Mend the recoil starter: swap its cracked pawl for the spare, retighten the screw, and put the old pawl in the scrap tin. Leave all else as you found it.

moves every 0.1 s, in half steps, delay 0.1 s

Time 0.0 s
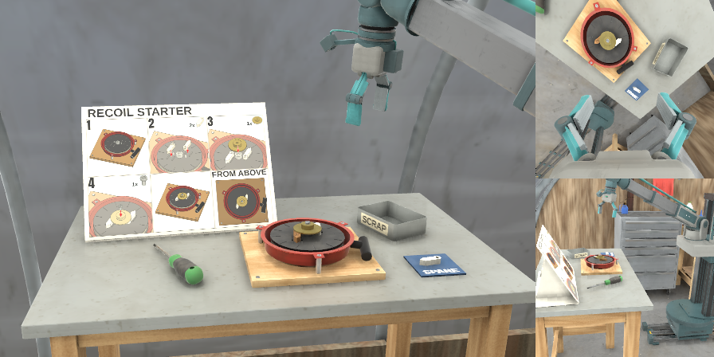C517 R546544501497599514557490581096e562498474

hold
R500494500
R500482500e500482500
R500462500e500462500
R500442500e498444500
R500432500e500432500
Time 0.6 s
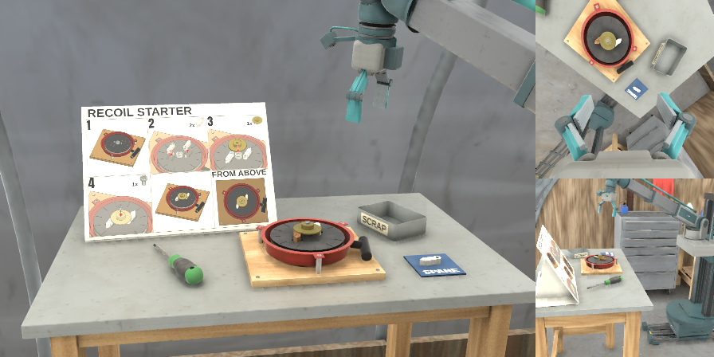C517 R546541501497599514557490581096e562493474

R500430500e498430500
R500434500e500434500
R500440500e500440500
R500452500e500450500
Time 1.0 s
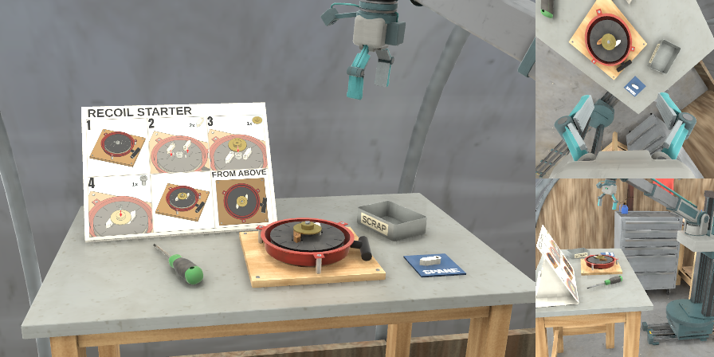C517 R546531501497599514557490581096e562483474

R500468500
R500484500
hold
hold
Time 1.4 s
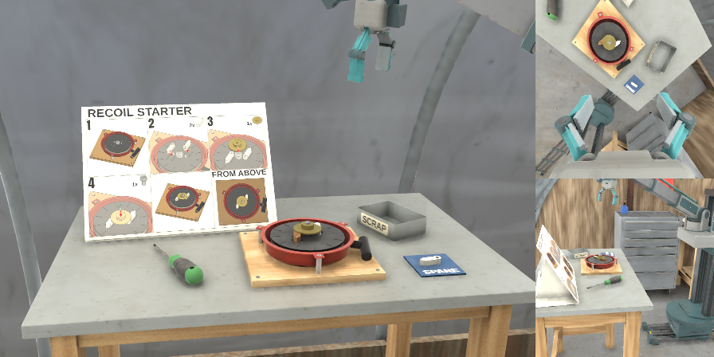C517 R546526501497599514557490581096e562479474

hold
R490506497504482496500
R478518494511460493500
R463532491517428485500
R449544488524404478494
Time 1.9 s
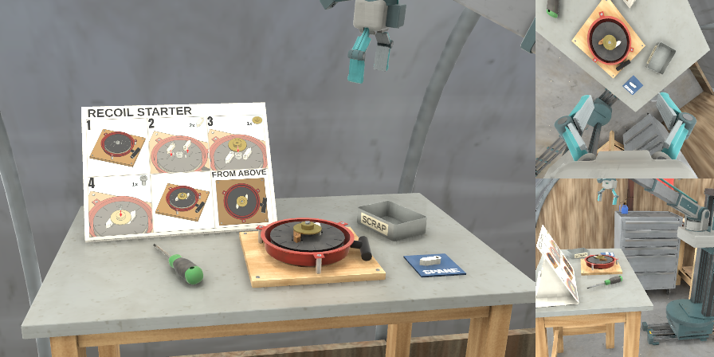C517 R545527500498599516548487587096e559481472

R441550485528386470500
R435556483531378464500
R433556483531374458500
R433556481532374454495
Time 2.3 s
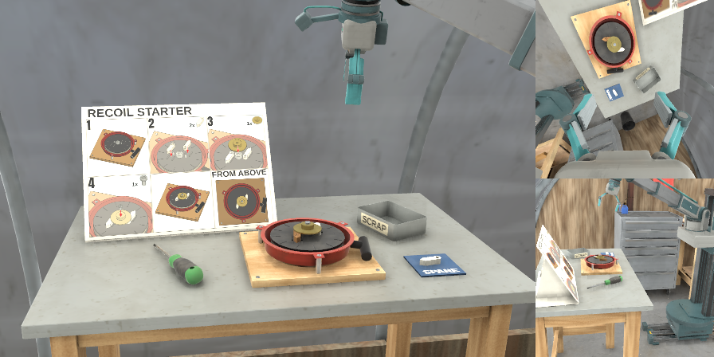C517 R536535498499596530490470595090e551490462

R433556483532374448500
R433554483532376446500
R433554483531376440500
R435554483531378438495
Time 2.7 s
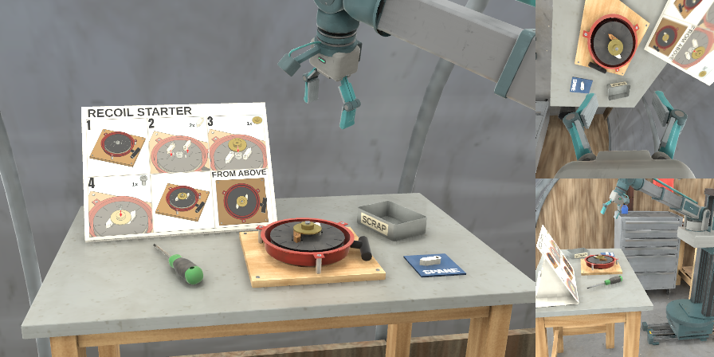C517 R527542496499590543434467568085e544498454

R435552483531382434500
R435554481532384430500
R435552481534386426500
R435554481534388424496
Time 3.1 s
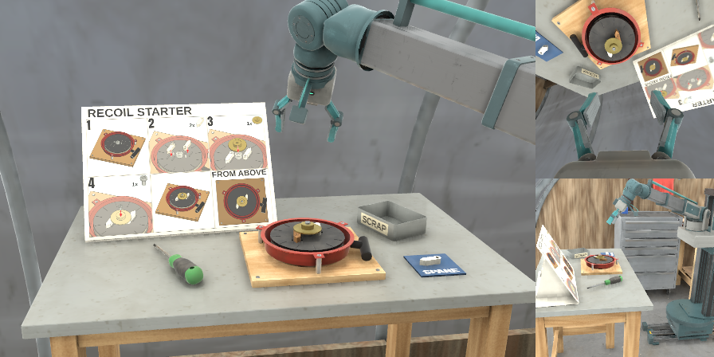C517 R517550493497583556401490509080e537509445

R435552483536390421500
R435552483537392419500
R435550483537394417500
R437552483539398415496
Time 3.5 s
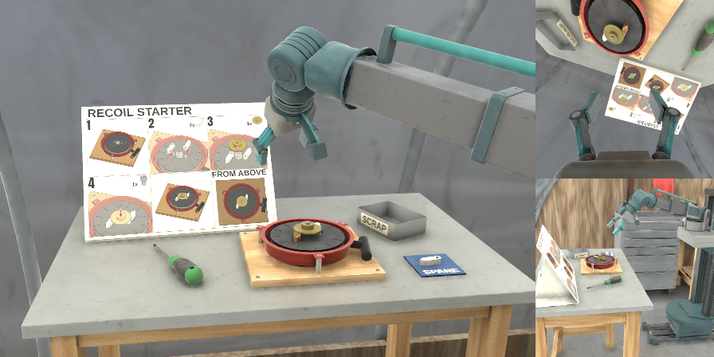C517 R506559490491572569422538451076e530524435

R437550483541400413500
R437552483543402411500
R437550481545404409500
R437550481547406407495
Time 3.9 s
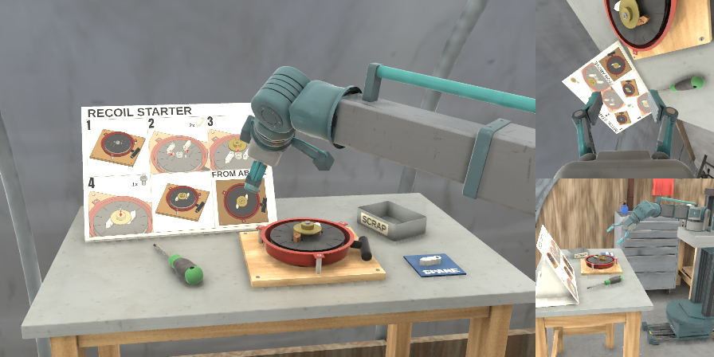C517 R498566488484563576471571435072e527533431

R437550481550408406500
R437550481552412406500
R437550481554414404500
R437550481558416404500
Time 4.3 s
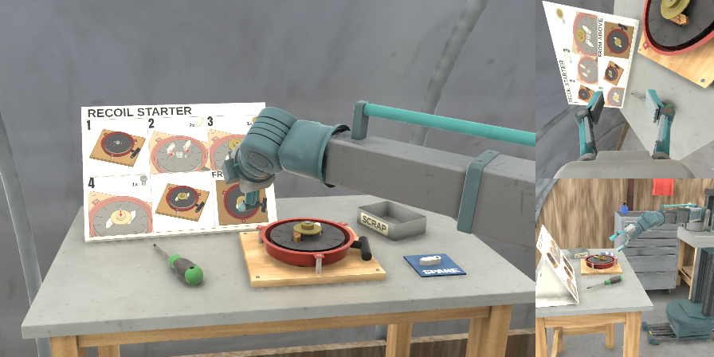C517 R487575485473552581545581463067e523548425

R437550483560416404500
R437550483562420407500
R439548481561424409500
R443546481561430415493
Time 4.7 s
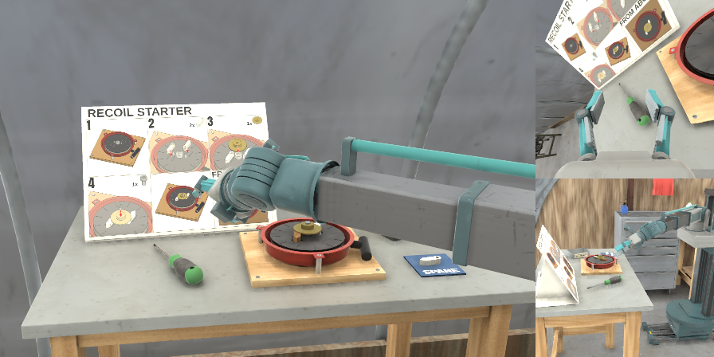C517 R479581483463544582582556508067e521556423

R451538484556440426500
R461532487545450441500
R475520492531468462500
hold
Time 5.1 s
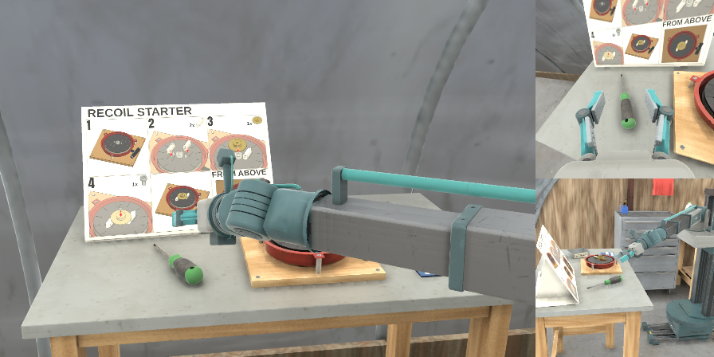C517 R471588480452537580587511548061e519565422

hold
hold
hold
hold
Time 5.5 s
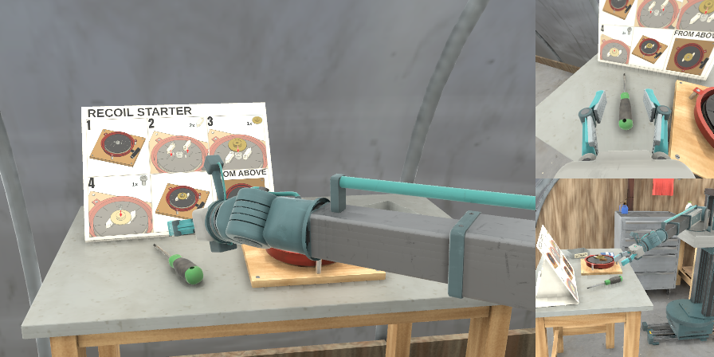C517 R469589480449535578584500554060e519567422

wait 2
R495518508
R489540515
R480574526500498500500
R475596534
R480604530
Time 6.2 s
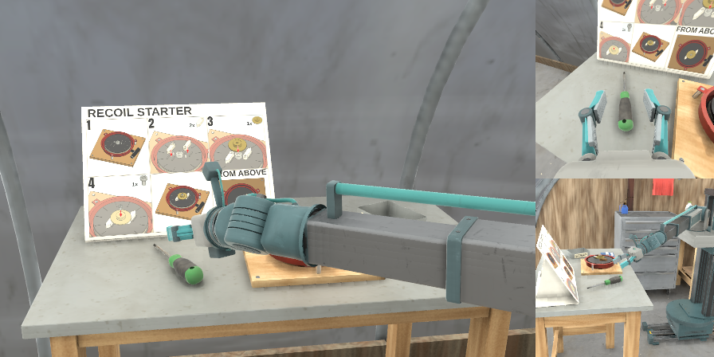C517 R467595482449535578584500555060e517575425

R484596521
R493578509
R498558504
R500538500
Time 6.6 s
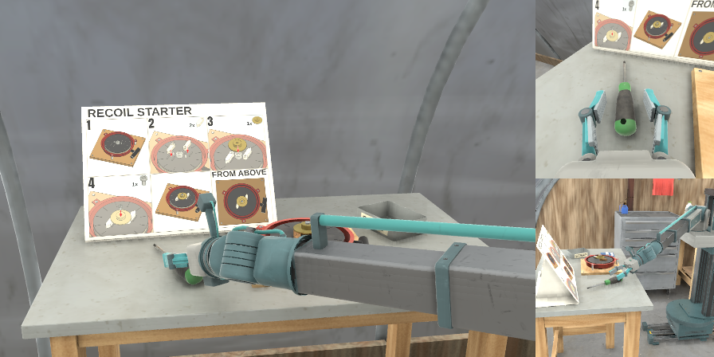C517 R465609485448535578583500555060e515586428

hold
R500506500
R500502500498500500460
R500500500498500500460
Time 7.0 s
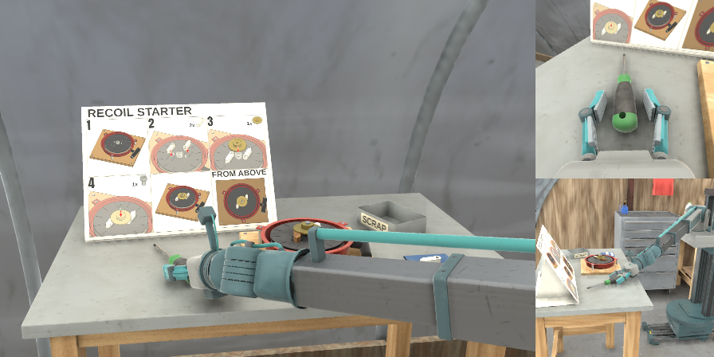C517 R465613485448535578583500555060e515588428

R500500500500500500460
R500500500500500498460
R500500500500500500460
R500500500500500500490
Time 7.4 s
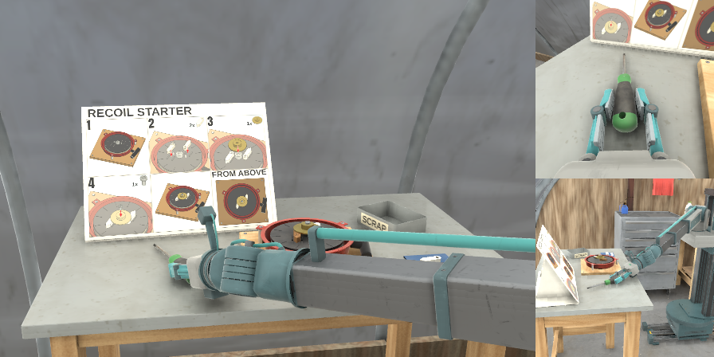C517 R465613485449536578583500555032e515588428

R500500500500500500490
R500500500500500500490
hold
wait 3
R500478500498500498500
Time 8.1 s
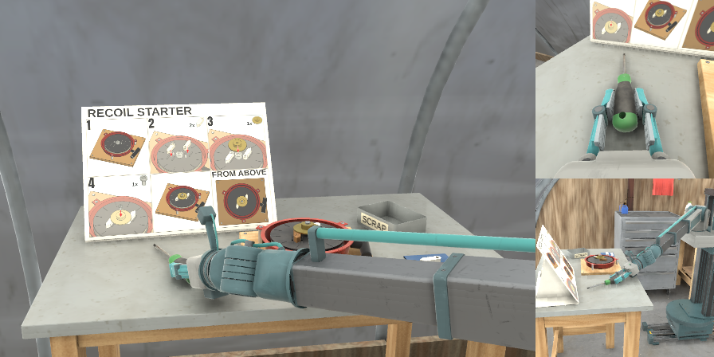C517 R465613485448536578583500555032e515588428

R502450498494500496500
R502410496491500493500
R504378494489500493500
R510360495487500491500
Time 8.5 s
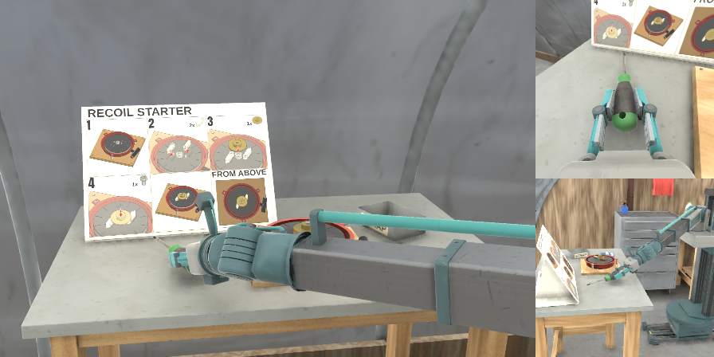C517 R465605485450539577584500555032e515582428

R519352493483502493500
R523364488474512504500
R524382482462528519500
R506406476451552540500
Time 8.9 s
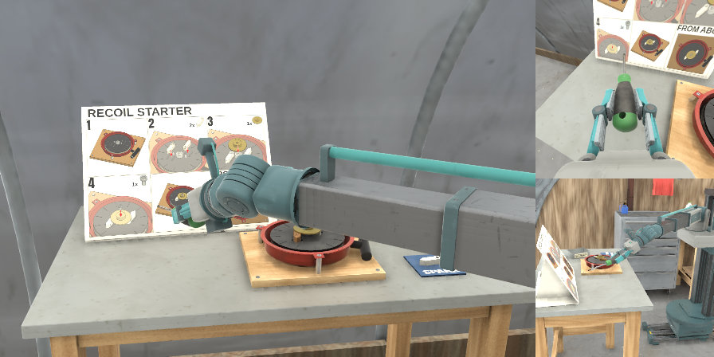C517 R468584484452548574585504552032e515559429

R490422475439572557500
R477432480434590569500
R479438488436598575500
R488440501438604575500
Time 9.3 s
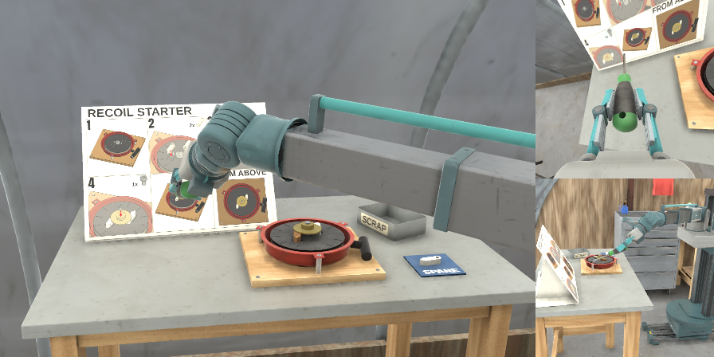C517 R466570480466561572589545505032e507538427

R497442512442608576500
R506442525446612576500
R513444533450614574500
R523446544454618573500
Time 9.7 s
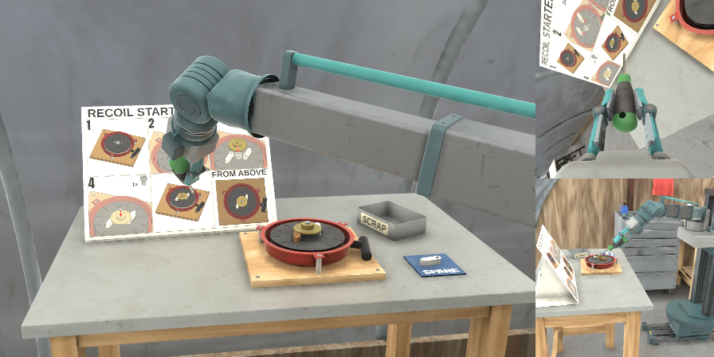C517 R466562483480571567551566445032e499525432

R532448553458620571500
R544452558463624567500
R553456562467626564500
R563462563471628562500
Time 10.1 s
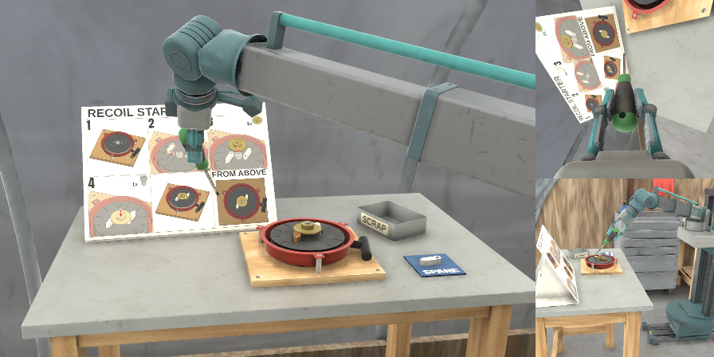C517 R471555490492579561491560420032e496516440

R575468566473630558500
R583472563478632554500
R592476559480634551500
R598482550484636547500
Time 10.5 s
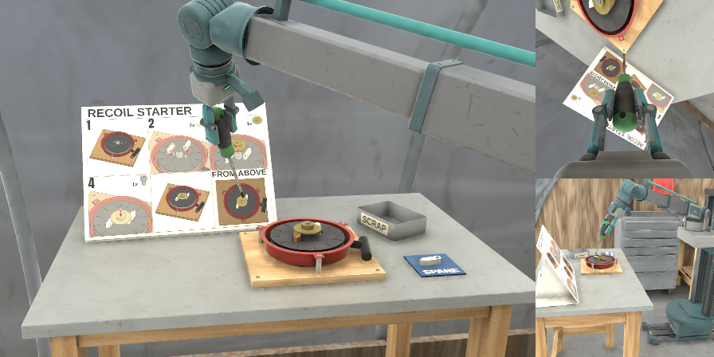C517 R484550501506588548420533449032e500505459

R605486544489638543500
R610490535493640538500
R610492529495642534500
R611496521498644528500
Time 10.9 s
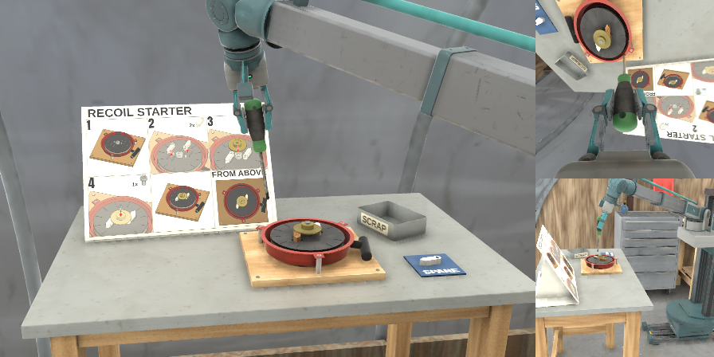C517 R500548507517592534402512516032e509501471

R605498512500644524500
R588500505503638518500
R566502499505626514500
R550510496503594508500
